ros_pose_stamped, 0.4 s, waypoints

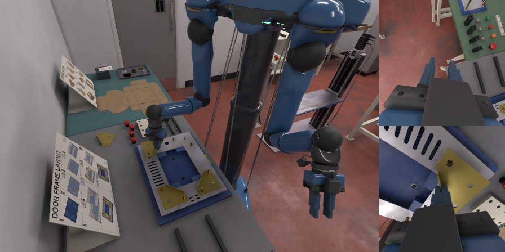R 348 -274 84, 0 0 -100, 25 -97 0, 2. L 395 446 285, 48 33 -81, 57 -82 0, 30. Base. Camera 874 281 861, -64 -43 -64, -58 81 3
right_pose: {position: {x: 0.3478, y: -0.2737, z: 0.0843}, orientation: {x: -0.992, y: -0.125, z: 0.000, w: 0.000}}
right_gripper: {position: 0.0025}
left_pose: {position: {x: 0.3951, y: 0.4457, z: 0.2847}, orientation: {x: -0.908, y: -0.285, z: -0.292, w: 0.092}}
left_gripper: {position: 0.0305}
base: {forward: 0.0000, left: 0.0000, turn_left: 0.000}

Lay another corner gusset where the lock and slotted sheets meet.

right_pose: {position: {x: 0.3488, y: -0.2730, z: 0.0816}, orientation: {x: -0.992, y: -0.125, z: 0.000, w: -0.001}}
right_gripper: {position: 0.0000}
left_pose: {position: {x: 0.3948, y: 0.4458, z: 0.2847}, orientation: {x: -0.908, y: -0.285, z: -0.293, w: 0.092}}
base: {forward: -0.0001, left: 0.0000, turn_left: 0.000}
